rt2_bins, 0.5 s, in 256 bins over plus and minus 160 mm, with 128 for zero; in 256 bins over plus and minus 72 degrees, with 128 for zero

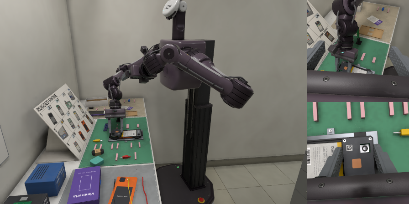R 454 89 42, 11 51 -85, 98 -22 0, 52. L 352 174 348, 15 -88 -45, -99 -11 -13, 110. Base. Camera 568 1081 562, -30 -89 -34, -95 32 0

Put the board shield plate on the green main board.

0 128 128 124 128 128 128 137 128 128 128 128 128 128 0 128 128 128
